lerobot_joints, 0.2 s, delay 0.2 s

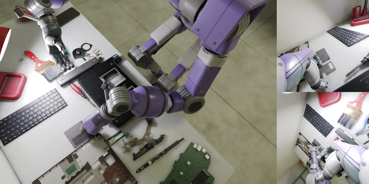R joints 76 56 -30 110 105 -64 112, 548 -112 206, 1 100 3, 25 3 -97, 60, tips 15 10 124, 21 84 125, 4 84 125, -12 85 121. L joints 61 14 -26 107 11 -77 32, 588 71 -3, -2 -18 -98, -100 2 2, 16, tips 17 -25 107, 17 -68 108, 7 -44 66, -10 -40 58. Torso joints 101. Base. Camera 655 340 788, -35 -30 -89, -76 65 8
{"right_j1.pos": 75.7, "right_j2.pos": 56.3, "right_j3.pos": -29.6, "right_j4.pos": 109.8, "right_j5.pos": 105.0, "right_j6.pos": -64.5, "right_j7.pos": 112.5, "right_grip.pos": 62, "right_thumb_x.pos": 15.2, "right_thumb_y.pos": 9.6, "right_thumb_z.pos": 123.9, "right_index_x.pos": 21.1, "right_index_y.pos": 84.4, "right_index_z.pos": 125.3, "right_middle_x.pos": 3.7, "right_middle_y.pos": 84.3, "right_middle_z.pos": 125.2, "right_ring_x.pos": -12.4, "right_ring_y.pos": 85.0, "right_ring_z.pos": 121.3, "left_j1.pos": 60.6, "left_j2.pos": 14.1, "left_j3.pos": -25.9, "left_j4.pos": 106.7, "left_j5.pos": 10.6, "left_j6.pos": -77.4, "left_j7.pos": 32.5, "left_grip.pos": 17, "left_thumb_x.pos": 17.2, "left_thumb_y.pos": -24.9, "left_thumb_z.pos": 106.5, "left_index_x.pos": 17.1, "left_index_y.pos": -67.8, "left_index_z.pos": 108.0, "left_middle_x.pos": 6.6, "left_middle_y.pos": -43.9, "left_middle_z.pos": 66.4, "left_ring_x.pos": -9.8, "left_ring_y.pos": -40.2, "left_ring_z.pos": 58.3, "t1.pos": 101.3, "forward.pos": 0.0, "left.pos": 0.0, "turn_left.pos": 0.0}

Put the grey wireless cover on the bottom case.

{"right_j1.pos": 75.7, "right_j2.pos": 56.3, "right_j3.pos": -29.6, "right_j4.pos": 109.8, "right_j5.pos": 105.0, "right_j6.pos": -64.5, "right_j7.pos": 112.5, "right_grip.pos": 63, "right_thumb_x.pos": 15.3, "right_thumb_y.pos": 9.5, "right_thumb_z.pos": 123.9, "right_index_x.pos": 21.1, "right_index_y.pos": 84.1, "right_index_z.pos": 125.0, "right_middle_x.pos": 3.9, "right_middle_y.pos": 85.1, "right_middle_z.pos": 125.9, "right_ring_x.pos": -12.4, "right_ring_y.pos": 84.7, "right_ring_z.pos": 121.3, "left_j1.pos": 61.0, "left_j2.pos": 14.0, "left_j3.pos": -25.8, "left_j4.pos": 107.6, "left_j5.pos": 10.9, "left_j6.pos": -78.8, "left_j7.pos": 32.5, "left_grip.pos": 1, "left_thumb_x.pos": 17.2, "left_thumb_y.pos": -32.5, "left_thumb_z.pos": 103.5, "left_index_x.pos": 18.5, "left_index_y.pos": -58.7, "left_index_z.pos": 104.5, "left_middle_x.pos": 6.6, "left_middle_y.pos": -44.9, "left_middle_z.pos": 62.9, "left_ring_x.pos": -9.8, "left_ring_y.pos": -41.6, "left_ring_z.pos": 56.9, "t1.pos": 101.3, "forward.pos": 0.0, "left.pos": 0.2, "turn_left.pos": 0.0}
